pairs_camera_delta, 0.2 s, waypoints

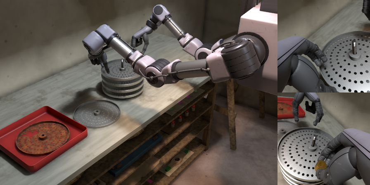R 6 -205 1620, 0 98 22, -100 0 -2, 12, tips 14 33 123, 22 62 126, 5 59 125, -12 43 56, -28 40 51. L -159 -123 1529, 28 75 60, 32 51 -79, 56, tips 15 -11 124, 24 -83 125, 5 -82 125, -11 -40 64, -27 -38 58. Base. Camera 866, -1 -85 -52

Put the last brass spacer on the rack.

R: position x=-43 y=-3 z=-29 rotation rx=+0.1 ry=+0.0 rz=+0.1 grip=-12 thumb thumb_x=+4 thumb_y=+24 thumb_z=-9 index index_x=-1 index_y=-16 index_z=-6 middle middle_x=+0 middle_y=-11 middle_z=-5 ring ring_x=+0 ring_y=+0 ring_z=+0 little little_x=+0 little_y=+0 little_z=+0 | L: position x=-15 y=+35 z=-36 rotation rx=+0.0 ry=+0.1 rz=+0.0 grip=+12 thumb thumb_x=+0 thumb_y=+6 thumb_z=+0 index index_x=+1 index_y=-5 index_z=+0 middle middle_x=+0 middle_y=-6 middle_z=+0 ring ring_x=+0 ring_y=+0 ring_z=+2 little little_x=+0 little_y=+0 little_z=+1 | base forward=+0 left=+0 turn_left=+0.0
